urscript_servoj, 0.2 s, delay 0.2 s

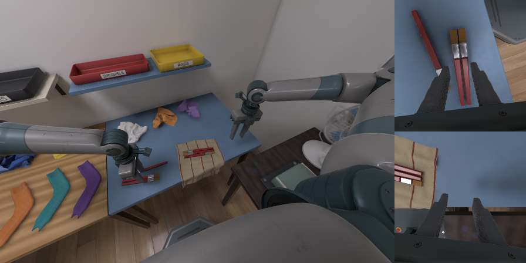R joints 100 74 -114 126 85 -72 59, 447 -389 111, 1 7 -100, -13 -99 -8, 46. L joints 94 29 -118 125 77 -66 -3, 453 113 52, 0 -1 -100, -98 19 0, 39. Torso joints 709. Base. Head -23 49. Camera 127 -31 651, 60 -25 -76, -38 -92 0
servoj([1.7399, 1.2997, -1.9979, 2.2008, 1.4865, -1.2645, 1.0278]) # right
rq_move(164) # right
servoj([1.6361, 0.5077, -2.0665, 2.1768, 1.3391, -1.1525, -0.0540]) # left
rq_move(177) # left
set_torso([0.709])
set_base([0.000, 0.000, 0.0000])
set_head([-0.3947, 0.8578])

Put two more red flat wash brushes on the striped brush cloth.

servoj([1.6375, 0.5242, -2.0737, 2.1836, 1.3343, -1.1540, -0.0639]) # left
set_base([0.000, 0.000, 0.0001])
